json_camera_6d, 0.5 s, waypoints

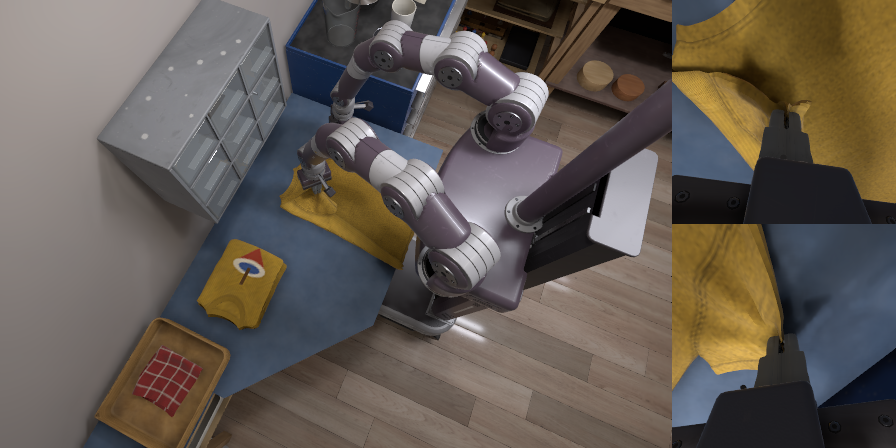R 22 -324 1333, 0 32 95, -43 -85 29, 3. L -66 -117 1231, 0 33 94, 92 -38 13, 2. Base. Camera 1957, 0 -33 -94
{"right": {"position": [0.022, -0.324, 1.333], "rotation": [-0.902, 0.408, -0.142, -0.432, -0.855, 0.288], "gripper": 0.003}, "left": {"position": [-0.066, -0.117, 1.231], "rotation": [-0.401, -0.863, 0.307, 0.916, -0.379, 0.132], "gripper": 0.002}, "base": [0.000, 0.000, 0.000]}

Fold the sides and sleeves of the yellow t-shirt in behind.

{"right": {"position": [0.018, -0.332, 1.335], "rotation": [-0.874, 0.459, -0.161, -0.486, -0.827, 0.282], "gripper": 0.006}, "left": {"position": [-0.067, -0.125, 1.257], "rotation": [-0.498, -0.818, 0.289, 0.867, -0.470, 0.164], "gripper": 0.000}, "base": [0.000, 0.000, 0.000]}
